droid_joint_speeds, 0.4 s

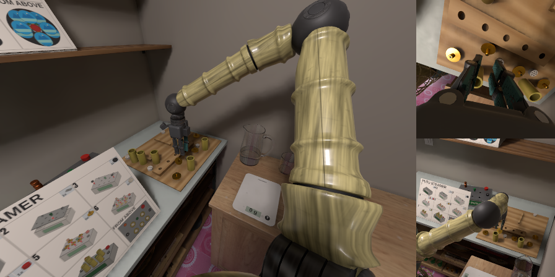R joints 147 39 22 114 -55 -58 7, 666 -301 111, 0 0 -100, 52 -85 0, 26. Torso joints 534. Base. Camera 121 -54 571, 66 -50 -56, -60 -80 0

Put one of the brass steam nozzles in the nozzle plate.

[-0.12, -0.01, -0.04, 0.04, -0.11, 0.15, 0.07, 0.77, 0.004, 0.000, 0.000, 0.000]
